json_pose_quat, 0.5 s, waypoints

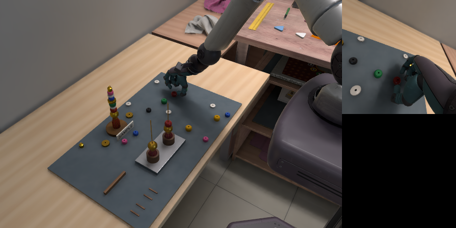R 597 -147 788, 3 16 -99, 98 -20 -1, 19, tips 16 23 107, 17 71 107, 6 44 74, -10 40 66, -22 39 60. Base. Camera 60 566 1512, 45 -58 -68, -79 -61 -1
{"arm": {"position": [0.597, -0.147, 0.788], "rotation": [0.055, -0.773, -0.629, -0.063], "gripper": 0.019, "thumb": [0.016, 0.023, 0.107], "index": [0.017, 0.071, 0.107], "middle": [0.006, 0.044, 0.074], "ring": [-0.010, 0.040, 0.066], "little": [-0.022, 0.039, 0.060]}, "base": [0.000, 0.000, 0.000]}

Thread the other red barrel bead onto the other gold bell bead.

{"arm": {"position": [0.600, -0.148, 0.768], "gripper": 0.011, "thumb": [0.018, 0.028, 0.107], "index": [0.018, 0.065, 0.107], "middle": [0.006, 0.043, 0.074], "ring": [-0.010, 0.039, 0.066], "little": [-0.021, 0.039, 0.060]}}
